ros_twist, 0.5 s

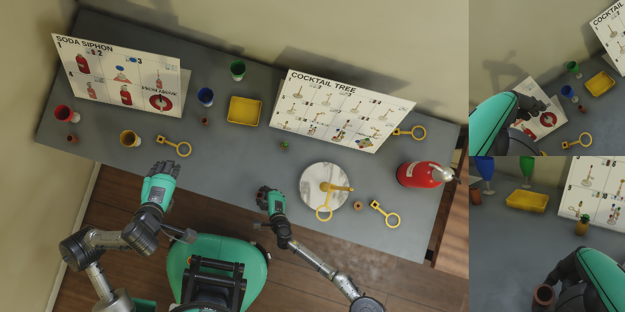R 506 -110 36, 6 45 -89, 99 -12 1, 11, tips 15 28 124, 15 66 125, 7 44 65, -9 41 58, -21 40 52. L 497 157 441, 0 0 -100, -100 0 0, 96, tips 15 12 123, 21 -106 124, 4 -106 125, -13 -107 122, -28 -104 102. Base. Camera 553 6 1414, 6 0 -100, 18 -98 1

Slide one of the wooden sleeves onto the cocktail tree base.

right_twist: {linear: {x: 0.002, y: -0.024, z: 0.131}, angular: {x: 0.00, y: 0.00, z: 0.00}}
right_gripper: {position: 0.000}
right_thumb: {thumb_x: 0.000, thumb_y: 0.000, thumb_z: 0.000}
right_index: {index_x: 0.000, index_y: 0.000, index_z: 0.000}
right_middle: {middle_x: 0.000, middle_y: 0.002, middle_z: -0.003}
right_ring: {ring_x: -0.002, ring_y: 0.001, ring_z: -0.001}
right_little: {little_x: -0.001, little_y: 0.002, little_z: -0.002}
left_twist: {linear: {x: 0.000, y: 0.000, z: 0.000}, angular: {x: 0.00, y: 0.00, z: 0.00}}
left_gripper: {position: 0.096}
left_thumb: {thumb_x: 0.000, thumb_y: 0.000, thumb_z: 0.000}
left_index: {index_x: 0.000, index_y: 0.000, index_z: 0.000}
left_middle: {middle_x: 0.000, middle_y: 0.000, middle_z: 0.000}
left_ring: {ring_x: 0.000, ring_y: 0.000, ring_z: 0.000}
left_little: {little_x: 0.000, little_y: 0.000, little_z: 0.000}
cmd_vel: {linear: {x: 0.000, y: 0.000}, angular: {z: 0.000}}
